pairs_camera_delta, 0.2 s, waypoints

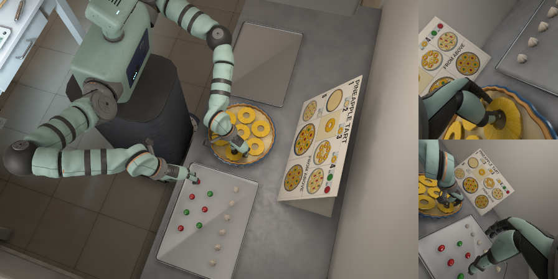R -84 124 1128, 9 39 92, 98 11 -14, 61, tips 13 2 106, 20 74 105, 5 77 105. L 119 54 1338, 9 38 92, -86 -44 27, 11, tips 14 -22 105, 13 -53 105, 6 -38 52. Base. Camera 1293, -9 -38 -92

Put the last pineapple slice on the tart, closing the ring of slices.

R: position x=+11 y=+6 z=+48 rotation rx=-0.7 ry=-3.2 rz=-7.6 grip=-14 thumb thumb_x=+0 thumb_y=+4 thumb_z=-2 index index_x=+0 index_y=-11 index_z=+0 middle middle_x=+0 middle_y=-12 middle_z=+0 | L: position x=+0 y=-2 z=-3 rotation rx=+0.1 ry=-0.1 rz=+0.0 grip=+4 thumb thumb_x=+0 thumb_y=+3 thumb_z=+0 index index_x=+0 index_y=-6 index_z=+0 middle middle_x=+0 middle_y=+0 middle_z=+1 | base forward=+0 left=+0 turn_left=+0.0
